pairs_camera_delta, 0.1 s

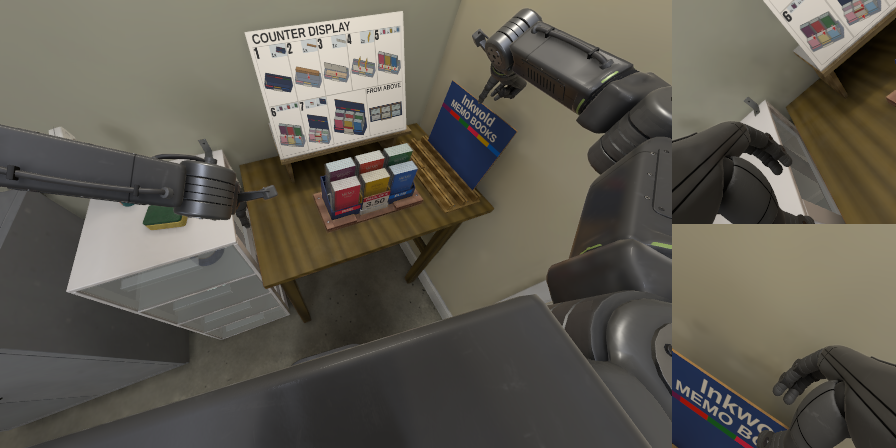R 408 -338 624, -4 29 96, 92 -37 15, 33, tips 13 16 104, 20 62 106, 6 62 105, -8 34 56, -18 33 50. L -201 -24 509, 0 55 84, 43 76 -49, 48, tips 13 -9 105, 20 -69 106, 6 -69 106, -8 -34 55, -18 -33 50. Base. Head -15 57. Camera 592, 0 -54 -84

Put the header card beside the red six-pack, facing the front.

R: position x=+5 y=-13 z=+14 rotation rx=-0.8 ry=+2.1 rz=+3.6 grip=-1 thumb thumb_x=+0 thumb_y=+0 thumb_z=+0 index index_x=+0 index_y=-1 index_z=+0 middle middle_x=+0 middle_y=+0 middle_z=+0 little little_x=+0 little_y=+0 little_z=+0 | L: position x=+0 y=+0 z=+0 rotation rx=-0.1 ry=+0.0 rz=+0.0 grip=+1 thumb thumb_x=+0 thumb_y=+0 thumb_z=+0 index index_x=+0 index_y=+0 index_z=+0 middle middle_x=+0 middle_y=+0 middle_z=+0 ring ring_x=+0 ring_y=+0 ring_z=+0 little little_x=+1 little_y=+0 little_z=+0 | base forward=+0 left=+0 turn_left=+0.0 | head pan=+0.1 tilt=+0.0
